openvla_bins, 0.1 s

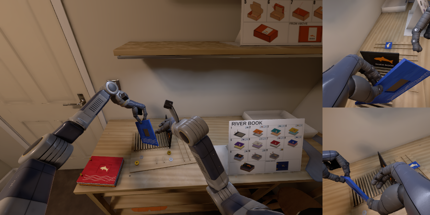R -7 103 544, -69 43 58, 46 -36 81, 28, tips 15 25 125, 24 69 125, 6 68 125, -10 41 66, -21 39 60. L -107 77 636, 20 94 27, -75 33 -57, 1, tips 15 -38 124, 24 -54 126, 6 -55 125, -10 -43 56, -22 -42 51. Base. Camera 665, 0 -82 -57

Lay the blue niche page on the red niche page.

120 125 130 129 128 134 75 128 128 128 128 128 128 128 128 128 128 128 128 128 128 128 117 129 127 119 119 119 0 128 128 128 128 128 128 128 128 128 128 128 128 128 128 128 128 128 128
